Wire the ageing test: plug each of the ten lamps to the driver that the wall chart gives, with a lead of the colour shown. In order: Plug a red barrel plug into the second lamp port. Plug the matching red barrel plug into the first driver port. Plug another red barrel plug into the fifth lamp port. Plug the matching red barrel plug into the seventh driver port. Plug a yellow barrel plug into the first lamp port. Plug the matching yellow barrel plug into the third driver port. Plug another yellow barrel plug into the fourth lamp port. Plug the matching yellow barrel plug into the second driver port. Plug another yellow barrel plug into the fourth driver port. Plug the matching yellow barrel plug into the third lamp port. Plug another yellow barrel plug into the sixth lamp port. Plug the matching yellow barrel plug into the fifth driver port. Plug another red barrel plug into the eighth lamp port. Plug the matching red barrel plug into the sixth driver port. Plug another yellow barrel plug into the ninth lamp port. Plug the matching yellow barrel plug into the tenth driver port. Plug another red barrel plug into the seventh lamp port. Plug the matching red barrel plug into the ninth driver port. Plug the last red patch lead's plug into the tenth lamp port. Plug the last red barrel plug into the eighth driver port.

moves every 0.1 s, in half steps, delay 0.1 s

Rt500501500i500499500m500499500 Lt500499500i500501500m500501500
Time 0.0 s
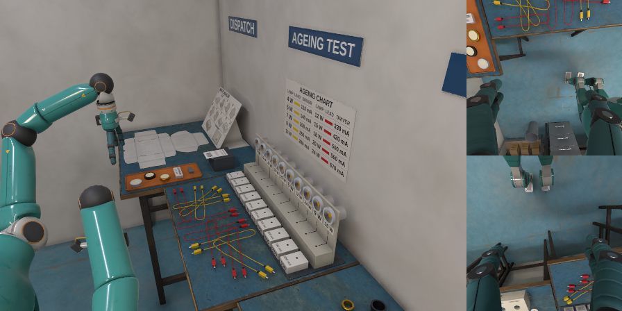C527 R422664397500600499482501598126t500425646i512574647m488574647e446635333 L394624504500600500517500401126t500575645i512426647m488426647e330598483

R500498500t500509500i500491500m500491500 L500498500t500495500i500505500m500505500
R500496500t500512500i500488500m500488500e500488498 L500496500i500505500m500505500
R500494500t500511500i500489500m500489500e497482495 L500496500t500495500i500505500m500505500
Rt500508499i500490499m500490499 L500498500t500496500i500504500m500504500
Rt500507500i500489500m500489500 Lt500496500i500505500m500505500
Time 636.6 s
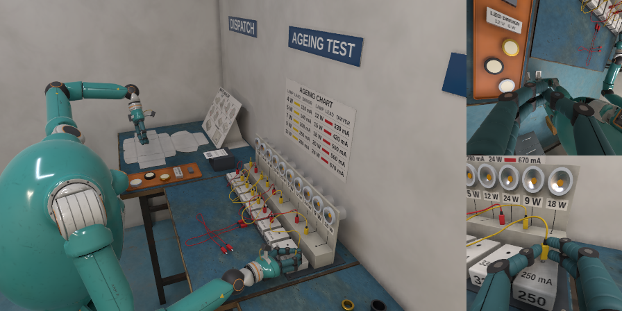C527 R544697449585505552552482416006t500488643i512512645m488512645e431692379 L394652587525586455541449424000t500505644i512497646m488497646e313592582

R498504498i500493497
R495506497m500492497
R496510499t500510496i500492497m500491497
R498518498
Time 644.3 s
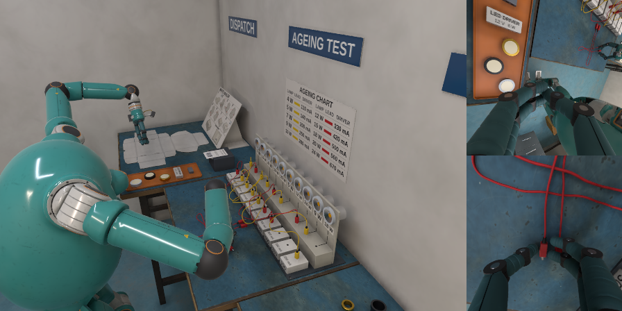C527 R484706468504600497574499568017t500481645i512518647m488513644e482648395 L394652587525586455541449425000t500505644i512497646m488497646e313592582

R500490500m500515505
R502480502498498502500m500514504
R500474500m500503501
R500472500m500493498
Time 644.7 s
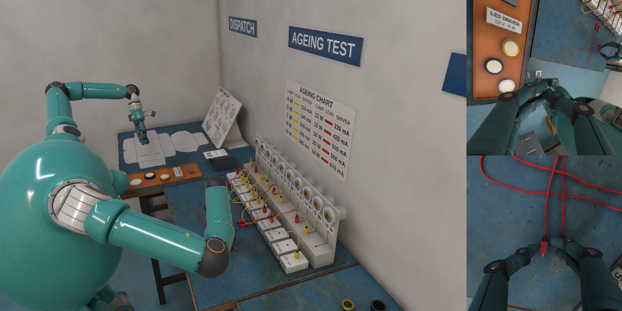C527 R484704468503600496573500568024t500481645i512518647m488527650e482647396 L394652587525586455541449424000t500505644i512497646m488497646e313592582

R500482500m500491497
Rm500492497
hold
hold
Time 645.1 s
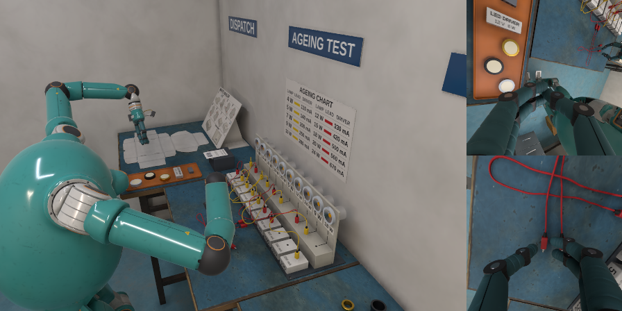C527 R484700468503600496573501568020t500481645i512518647m488518647e483645396 L394652587525586455541449424000t500505644i512497646m488497646e313592582

R497510496t500498500i500502500m500502500
R493520495m500502500
R493526495498502500500t500498500i500502500
R497526496
R500524498
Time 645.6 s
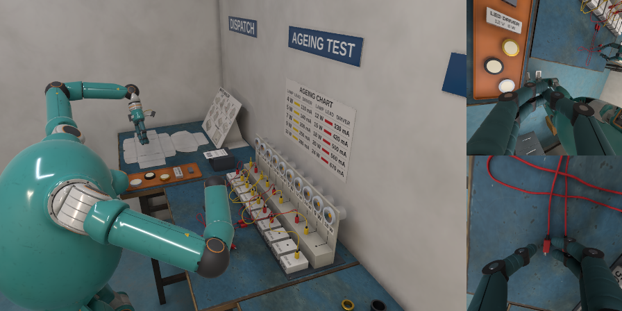C527 R483703468502600496573501568023t500480645i512519647m488520647e482647395 L394652587525586455541449424000t500505644i512497646m488497646e313592582

R500520500
R500514500
R500508500
hold
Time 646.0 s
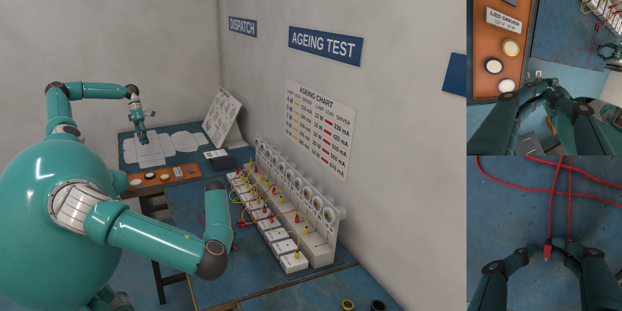C527 R483707468503600495574501567023t500479645i512519646m488520647e481649395 L394652587525586455541449424000t500505644i512497646m488497646e313592582

hold
R498504500t500505500i500493501m500495500
R496502503i500491501
R496504503t500505500i500496500m500495500
R498508500t500505500i500494500m500495500
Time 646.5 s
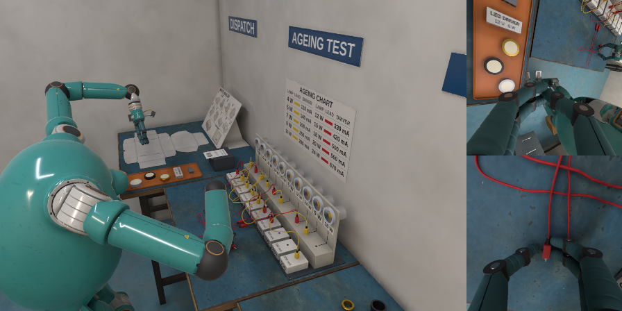C527 R483707468503600496574501567017t500482645i512516647m488517647e481649396 L394652587525586455541449424000t500505644i512497646m488497646e313592582

R498508498t500505500m500495500
Rt500502499i500498499m500498499
Rt500506498i500494498m500495498
Rt500510496i500491497m500492497
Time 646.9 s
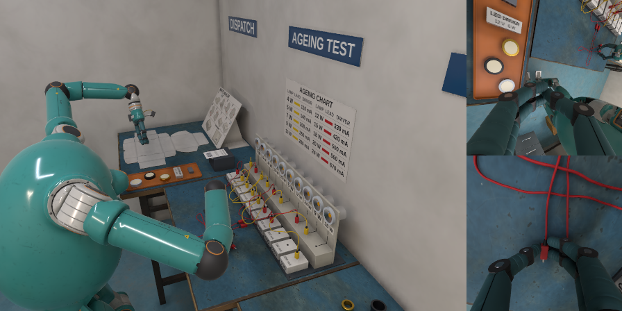C527 R483707468503600496574500567009t500487645i512513647m488513647e481649396 L394652587525586455541449424000t500505644i512497646m488497646e313592582

R498502498t500511496m500491497
R498496498i500492498
R498490498
R500482500i500491497
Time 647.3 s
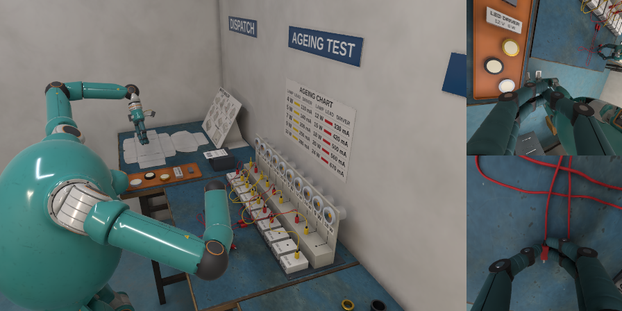C527 R482707468502600495574501567006t500489645i512511646m488512646e481649396 L394652587525586455541449424000t500505644i512497646m488497646e313592582

R500476500
R500474500
R500482500
hold
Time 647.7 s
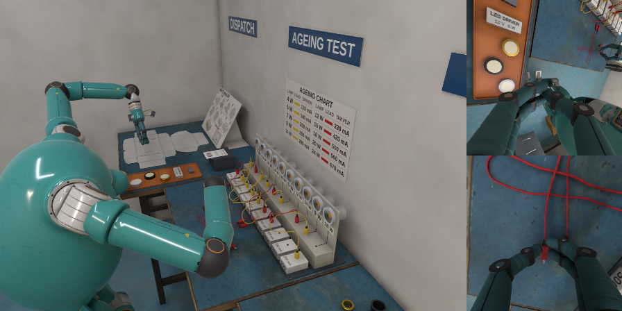C527 R482703468503600495574501568005t500489645i512510646m488512646e482647396 L394652587525586455541449424000t500505644i512497646m488497646e313592582

hold
hold
R500492500502498500500
R498480502506496499500
R496460509512494498500
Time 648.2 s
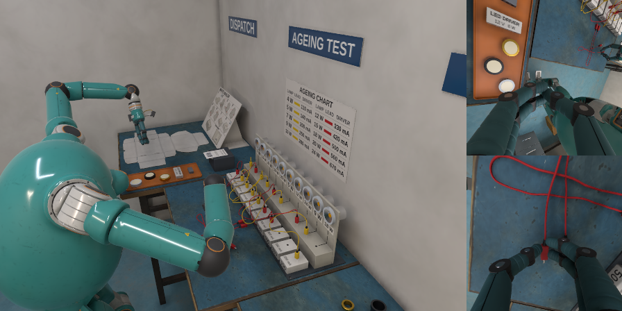C527 R482701468503600496573501568005t500489645i512510646m488512646e482646396 L394652587525586455541449424000t500505644i512497646m488497646e313592582

R491440518518490496500
R488422531524484495500
R484412542527480493500e509466496
R482406553531480492500e511466504
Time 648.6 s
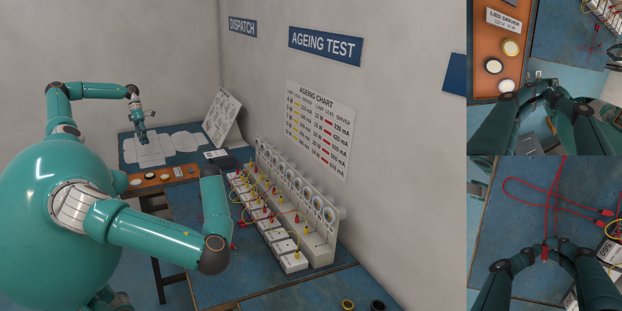C527 R481691471505600506569492572005t500489645i512510646m488512646e483642393 L394652587525586455541449424000t500505644i512497646m488497646e313592582

R481406557533480491500
R483406558533480489500
R486404554532480487500
R489402547532480487500
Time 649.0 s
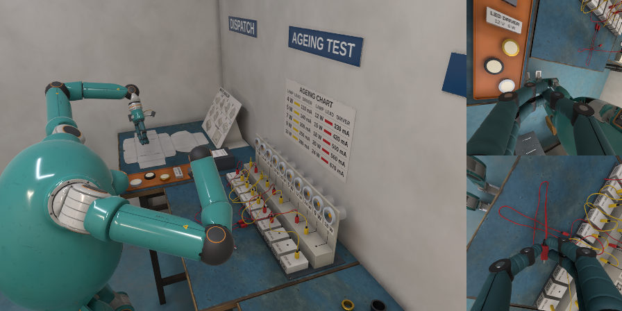C527 R477668485509594533555468577005t500489645i512510646m488512646e486635395 L394652587525586455541449424000t500505644i512497646m488497646e313592582

R492398540532480486500t500509496i500492497
R494394534533482483500
R495394527533482483500
R498392521531482484500
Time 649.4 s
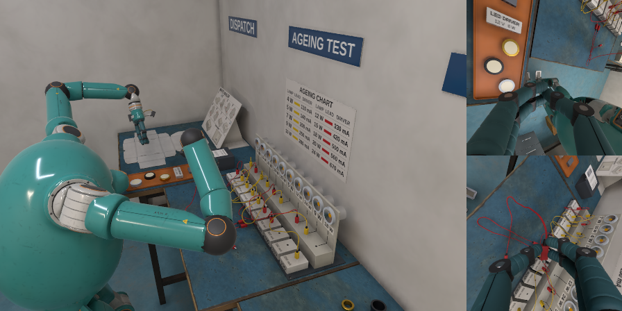C527 R476646495512582556539444573005t500489645i512510646m488512646e487630397 L394652587525586455541449424000t500505644i512497646m488497646e313592582

R499390516531484482500
R502390512533486479500
R502390508533486479500
R503388505531486480500
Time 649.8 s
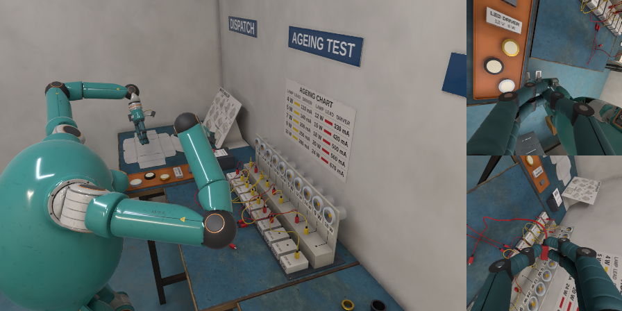C527 R476621499514564575522424561005t500489645i512510646m488512646e487625396 L394652587525586455541449424000t500505644i512497646m488497646e313592582

R503388504530488478500
R502390502532490477500
R502390500532490477500
R504388499532492475500
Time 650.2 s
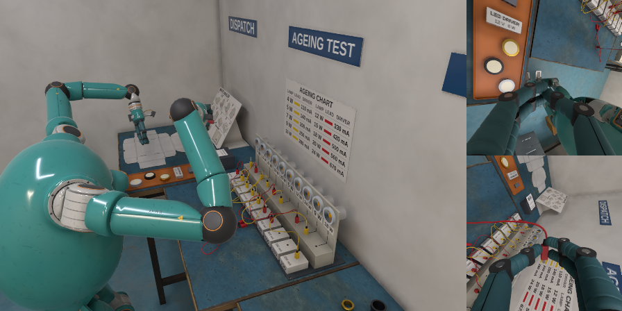C527 R476600500515546588506411546005t500489645i512510646m488512646e487620395 L394652587525586455541449424000t500505644i512497646m488497646e313592582

R502390500532494475500
R500396500528494478500
R502406500525496483500
R502420500518498488500
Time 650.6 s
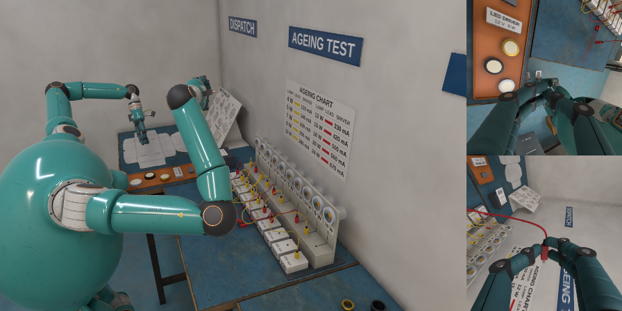C527 R477572501516519597485404522005t500489645i512510646m488512646e488616398 L394652587525586455541449424000t500505644i512497646m488497646e313592582

R500434498511498492500
R498448498
R500462500
R500476500
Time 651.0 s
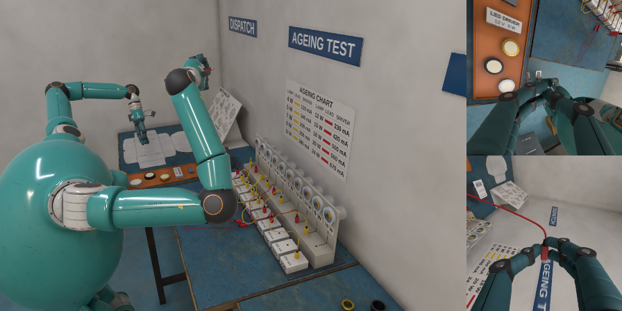C527 R477558501515509598479403513005t500489645i512510646m488512646e488610401 L394652587525586455541449424000t500505644i512497646m488497646e313592582

R500488500502500500500
R500494500
hold
hold
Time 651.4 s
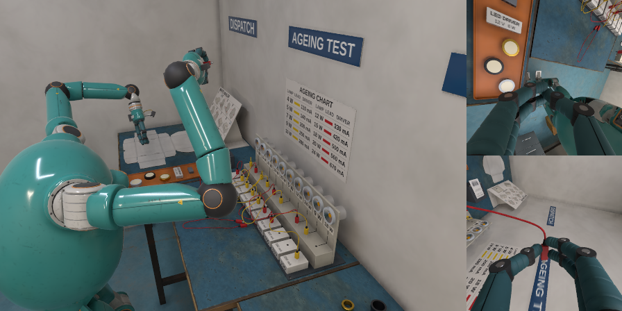C527 R477554501515509598478403512005t500489645i512510646m488512646e488608402 L394652587525586455541449424000t500505644i512497646m488497646e313592582

hold
hold
hold
hold
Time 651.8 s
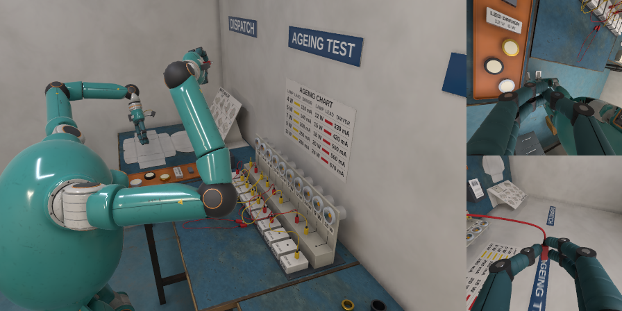C527 R477553501515508598478403512005t500489645i512510646m488512646e488608402 L394652587525586455541449424000t500505644i512497646m488497646e313592582

hold
hold
hold
hold
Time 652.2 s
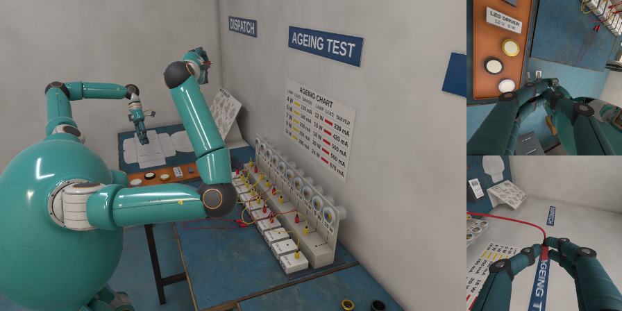C527 R477553501515508598478403512005t500489645i512510646m488512646e488608402 L394652587525586455541449424000t500505644i512497646m488497646e313592582

hold
hold
hold
hold
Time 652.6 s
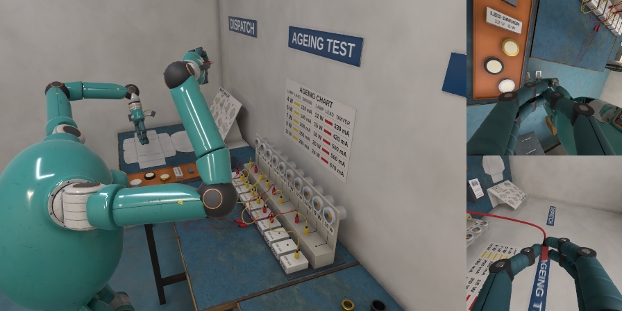C527 R477554501515508598478403512005t500489645i512510646m488512646e488608402 L394652587525586455541449424000t500505644i512497646m488497646e313592582

hold
hold
hold
hold
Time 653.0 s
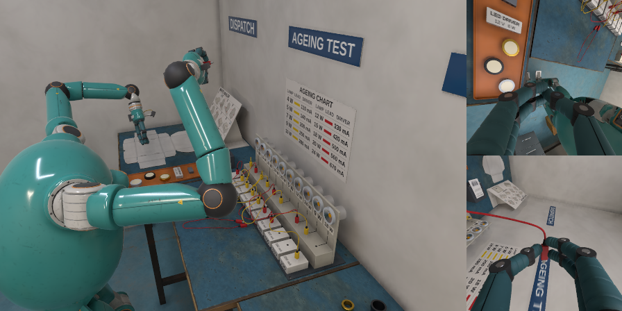C527 R477553501515508598478403512005t500489645i512510646m488512646e488608402 L394652587525586455541449424000t500505644i512497646m488497646e313592582

hold
hold
hold
hold
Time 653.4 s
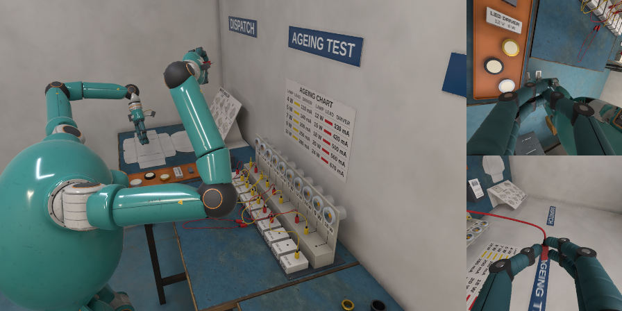C527 R477553501515508598478403512005t500489645i512510646m488512646e488608402 L394652587525586455541449424000t500505644i512497646m488497646e313592582

hold
hold
hold
hold
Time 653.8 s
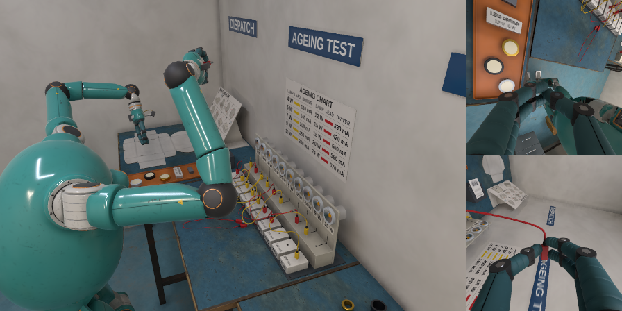C527 R477553501515508598478403512005t500489645i512510646m488512646e488608402 L394652587525586455541449424000t500505644i512497646m488497646e313592582

hold
hold
hold
hold
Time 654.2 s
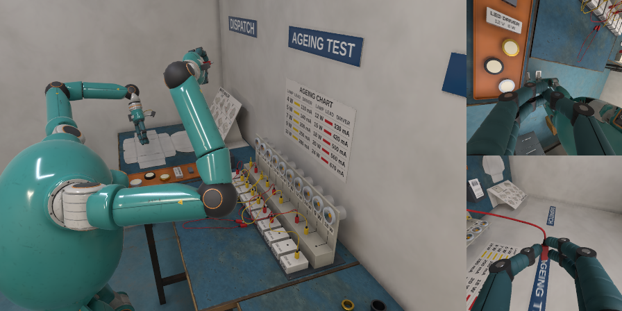C527 R477553501515508598478403512005t500489645i512510646m488512646e488608402 L394652587525586455541449424000t500505644i512497646m488497646e313592582

hold
hold
hold
hold
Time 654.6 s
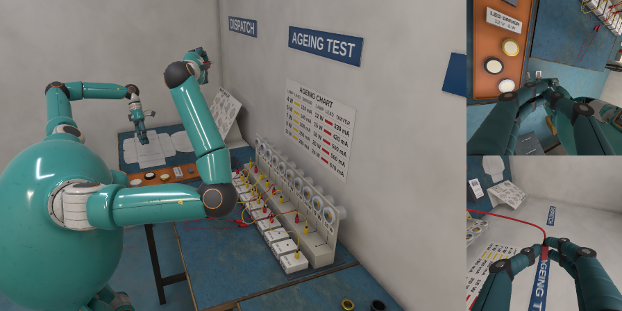C527 R477553501515508598478403512005t500489645i512510646m488512646e488608402 L394652587525586455541449424000t500505644i512497646m488497646e313592582

hold
hold
hold
hold
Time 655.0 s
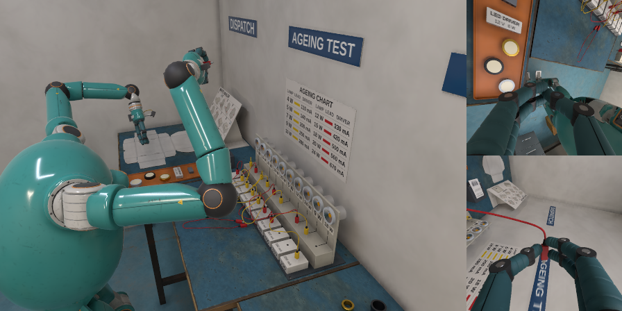C527 R477553501515508598478403512005t500489645i512510646m488512646e488608402 L394652587525586455541449424000t500505644i512497646m488497646e313592582

hold
hold
hold
hold
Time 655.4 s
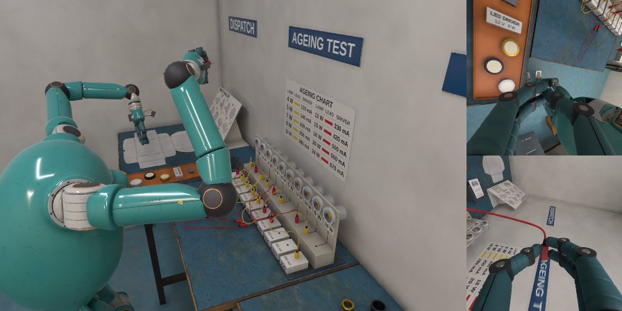C527 R477553501515508598478403512005t500489645i512510646m488512646e488608402 L394652587525586455541449424000t500505644i512497646m488497646e313592582

hold
hold
hold
hold
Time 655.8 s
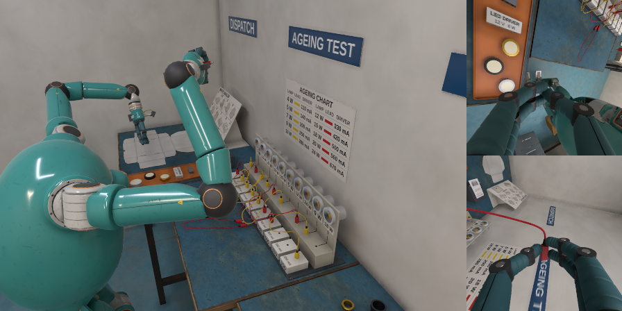C527 R477553501515508598478403512005t500489645i512510646m488512646e488608402 L394652587525586455541449424000t500505644i512497646m488497646e313592582

hold
hold
hold
hold
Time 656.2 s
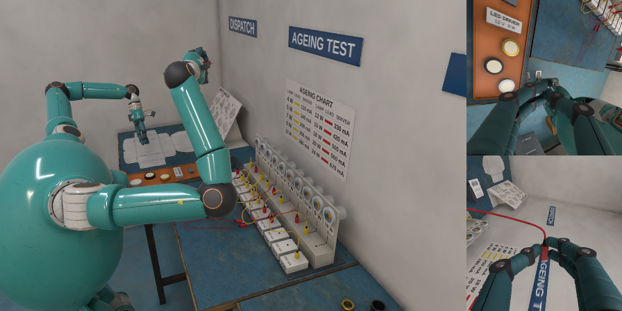C527 R477553501515508598478403512005t500489645i512510646m488512646e488608402 L394652587525586455541449424000t500505644i512497646m488497646e313592582

hold
hold
hold
hold
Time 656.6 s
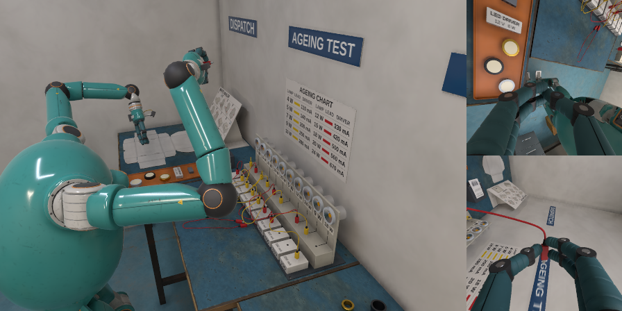C527 R477553501515508598478403512005t500489645i512510646m488512646e488608402 L394652587525586455541449424000t500505644i512497646m488497646e313592582

hold
hold
hold
hold
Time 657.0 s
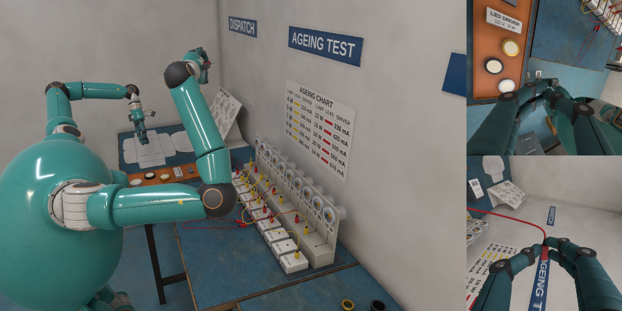C527 R477553501515508598478403512005t500489645i512510646m488512646e488608402 L394652587525586455541449424000t500505644i512497646m488497646e313592582

hold
hold
hold
hold
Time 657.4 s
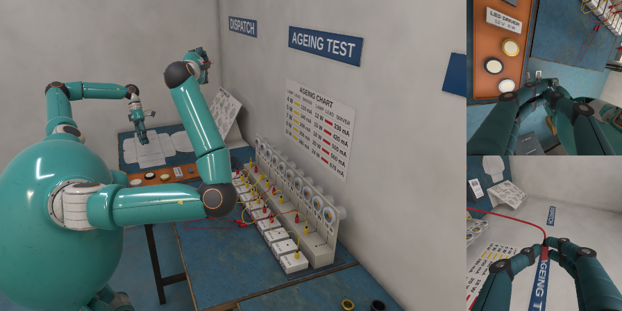C527 R477553501515508598478403512005t500489645i512510646m488512646e488608402 L394652587525586455541449424000t500505644i512497646m488497646e313592582

hold
hold
hold
R502506491498500500500
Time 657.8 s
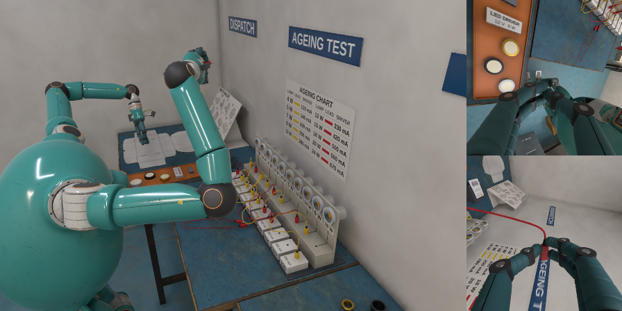C527 R477553501515508598478403512005t500489645i512510646m488512646e488608402 L394652587525586455541449424000t500505644i512497646m488497646e313592582

R502512481494500501500
R503522465492498502500
R505530452490498500500
R507538444486498503500
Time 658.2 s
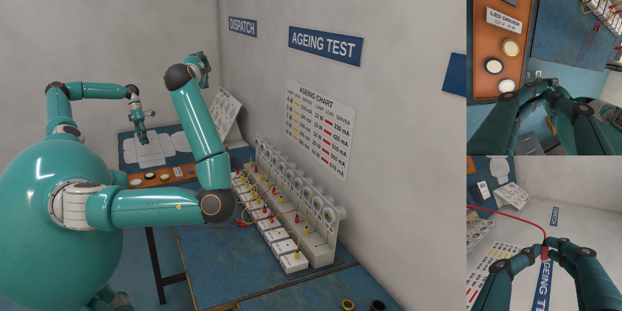C527 R478557495515513598479403516005t500489645i512510646m488512646e488609399 L394652587525586455541449425000t500505644i512497646m488497646e313592582

R507538442486496503500
R507538442486496503500
R507538444486496503500
R507538442486496501500
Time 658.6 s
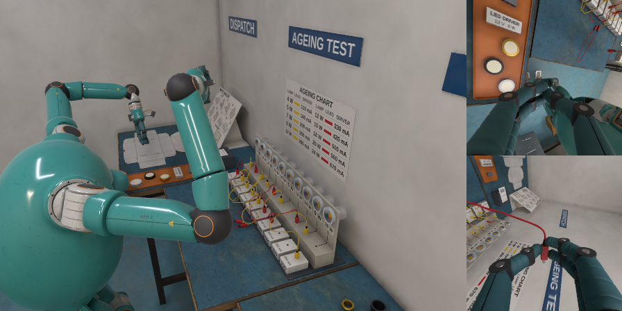C527 R479565482512522597480405524005t500489645i512510646m488512646e485614387 L394652587525586455541449425000t500505644i512497646m488497646e313592582

R507538442486498501500
R509538441484498503500
R509538443484496503500
R507538444486496503500
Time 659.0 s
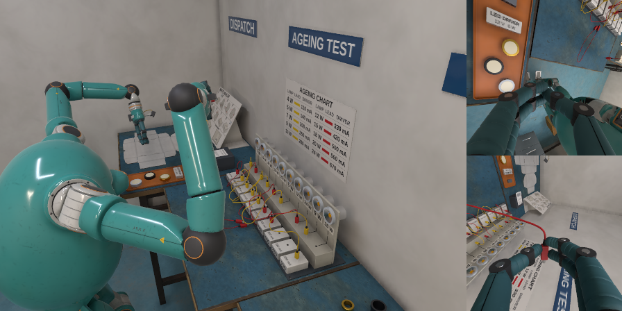C527 R481574469509532594481408534005t500489645i512510646m488512646e482619378 L394652587525586455541449425000t500505644i512497646m488497646e313592582

R507538444486498503500
R509542451488498502500
R511546465490498502500
R515554485
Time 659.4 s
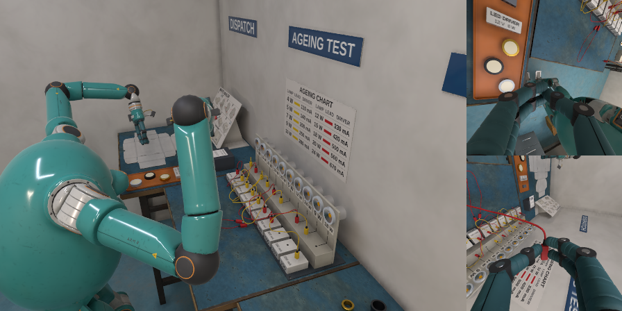C527 R482581459507539592482410540005t500489645i512510646m488512646e478625371 L394652587525586455541449425000t500505644i512497646m488497646e313592582

R516554501496500501500
R513540506
R511526506
R516532511500504500500
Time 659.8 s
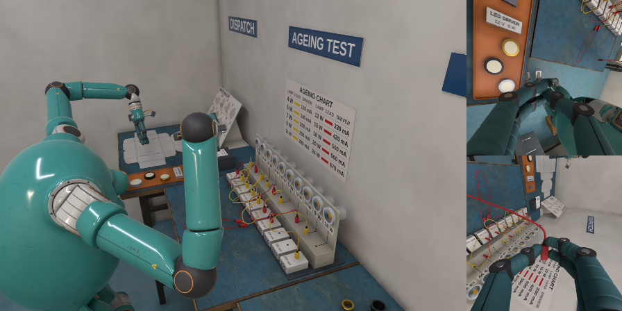C527 R486593457506542590482411543005t500489645i512510646m488512646e476633370 L394652587525586455541449424000t500505644i512497646m488497646e313592582

R524546518501510504500
R531560524504524511500
R536568529507538515500
R539570533510550520500e480544492
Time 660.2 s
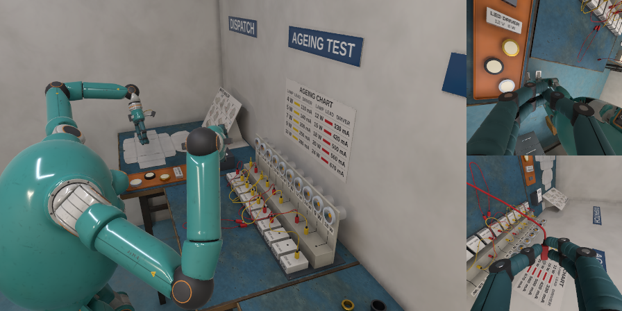C527 R491604462515541590492410543005t500489645i512510646m488512646e474640369 L394652587525586455541449424000t500505644i512497646m488497646e313592582

R539566533515560526500e485536499
R540562535520566529500e494534511
R542560537524566526500e502538532
R545560540529564525500e505554558
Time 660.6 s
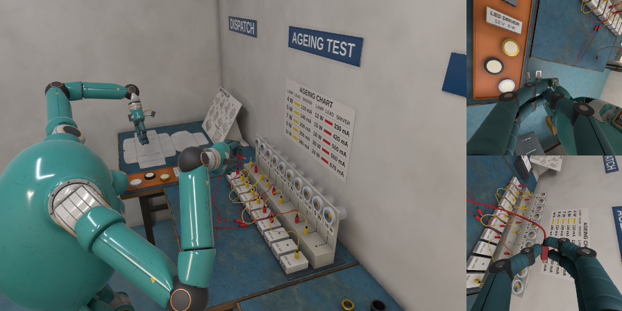C527 R499616468542538582522408532005t500489645i512510646m488512646e471649369 L394652587525586455541449424000t500505644i512497646m488497646e313592582

R547564544533564524500
R552566545539562523500
R556566546543558520500
R558570548547554519500
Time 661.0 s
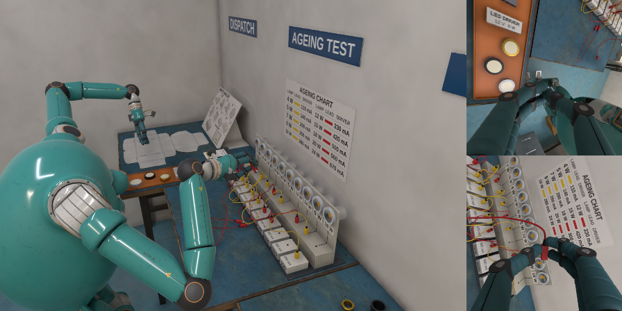C527 R510630477571531564545411494005t500489645i512510646m488512646e471663385 L394652587525586455541449424000t500505644i512497646m488497646e313592582

R561574549550550517500
R563578549552544514500e436578588
R563580549553536510500e432564579
R562582547556528507500e430556569
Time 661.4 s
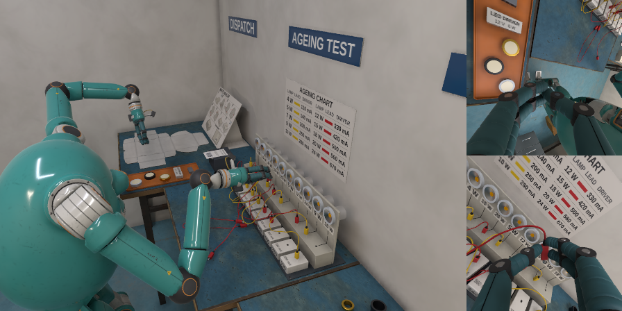C527 R525647488588520542543431442005t500489645i512510646m488512647e460681406 L394652587525586455541449424000t500505644i512497646m488497646e313592582

R562586543558522507500e429546563
R558590535558516507500e432536558
R553590532556510505500e438526555
R544590526547506503500e447518549
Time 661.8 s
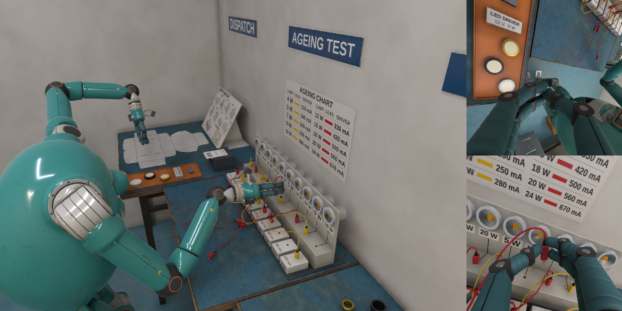C527 R537665497593509535535465413005t500489645i512510646m488512647e446691419 L394652587525586455541449424000t500505644i512497646m488497646e313592582

R536582519537504503500e458508545
R525568513525502501500e472504534
R516550509513500502500e482500524
R509532504e490500512
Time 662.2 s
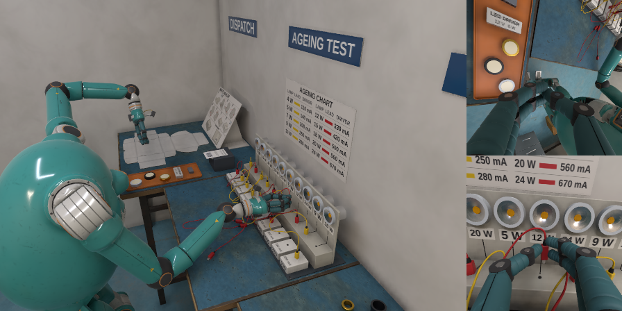C527 R543680501594502534534487407005t500489645i512510646m488512647e437693429 L394652587525586455541449424000t500505644i512497646m488497646e313592582

R506514501
R502510500
hold
R500500500
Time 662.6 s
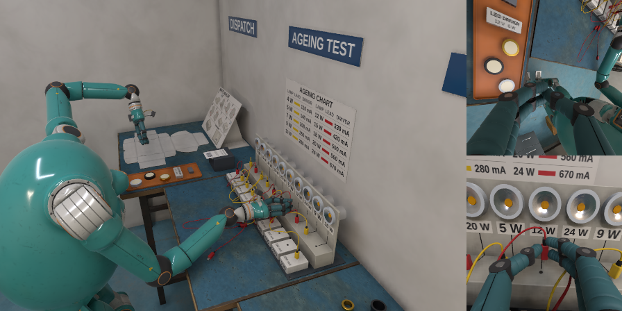C527 R544683501594502534534488407005t500489645i512510646m488512647e436693431 L394652587525586455541449424000t500505644i512497646m488497646e313592582

hold
R500500500
R498504500502500500500
R498510502
R498516502
R498518502
